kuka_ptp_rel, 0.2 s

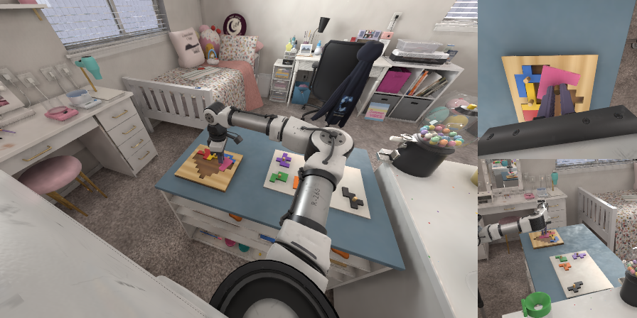R joints 11 99 -93 97 98 -87 -22, 661 321 96, 1 -1 -100, -96 -29 -1, 12. Torso joints 520. Base. Camera 243 35 595, 64 31 -71, 43 -90 0

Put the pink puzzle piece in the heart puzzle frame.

PTP_REL {A1 -6.25, A2 -0.18, A3 -0.46, A4 -2.63, A5 -0.11, A6 -0.15, A7 -3.35}
GRIP(0.3)
